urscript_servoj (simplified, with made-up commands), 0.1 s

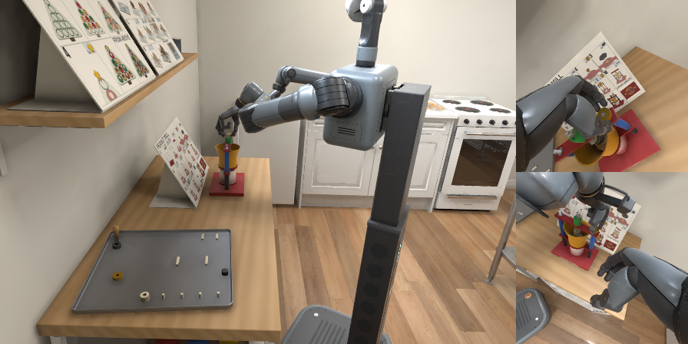R joints 24 72 -20 116 88 -73 13, 514 -256 273, -32 13 -94, 83 51 -21, 40, tips 17 18 124, 26 75 125, 6 75 124, -15 75 121. L joints 67 10 -67 73 29 -95 98, 636 -74 229, 0 1 -100, -88 -47 0, 29, tips 17 -23 124, 26 -69 125, 6 -69 124, -13 -40 63. Torso joints 841. Base. Camera -258 1271 739, 44 -81 -40, -87 -49 3
right: servoj([0.4154, 1.2623, -0.3480, 2.0223, 1.5406, -1.2703, 0.2248])
right: rq_move(149)
right: set_thumb([0.017, 0.018, 0.124])
right: set_index([0.026, 0.075, 0.125])
right: set_middle([0.006, 0.075, 0.124])
right: set_ring([-0.015, 0.075, 0.121])
left: servoj([1.1757, 0.1810, -1.1748, 1.2686, 0.5037, -1.6661, 1.7112])
left: rq_move(178)
left: set_thumb([0.017, -0.023, 0.124])
left: set_index([0.026, -0.069, 0.125])
left: set_middle([0.006, -0.069, 0.124])
left: set_ring([-0.013, -0.040, 0.063])
set_torso([0.841])
set_base([0.000, 0.000, 0.0000])

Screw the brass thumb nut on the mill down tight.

right: servoj([0.4145, 1.2622, -0.3473, 2.0204, 1.5419, -1.2698, 0.2226])
right: set_middle([0.006, 0.074, 0.124])
right: set_ring([-0.015, 0.076, 0.121])
left: servoj([1.1769, 0.1797, -1.1772, 1.2674, 0.5025, -1.6632, 1.7110])
left: set_thumb([0.016, -0.024, 0.123])
left: set_index([0.025, -0.069, 0.125])
left: set_ring([-0.013, -0.040, 0.066])
